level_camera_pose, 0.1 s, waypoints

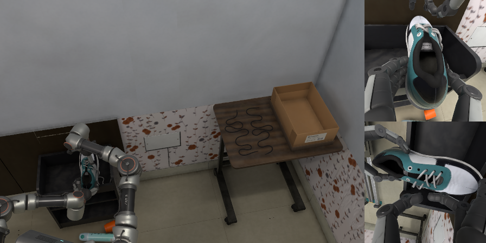R -523 1665 1113, 4 100 -8, -44 9 89, 8, tips 0 -14 129, 23 103 129, 0 12 130, -23 101 131. L -541 1742 1017, 1 43 90, 100 0 -1, 74, tips 0 48 145, 23 -41 146, 0 -44 147, -23 -48 147. Base. Camera 2212, -1 77 64, 100 2 0
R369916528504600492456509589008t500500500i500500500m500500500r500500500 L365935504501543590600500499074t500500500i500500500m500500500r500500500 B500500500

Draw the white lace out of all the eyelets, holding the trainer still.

R370917528504600492457509590009r500502498 L365936504501543590600501498060t500474497i500513499m500515499r500512500 B500499500
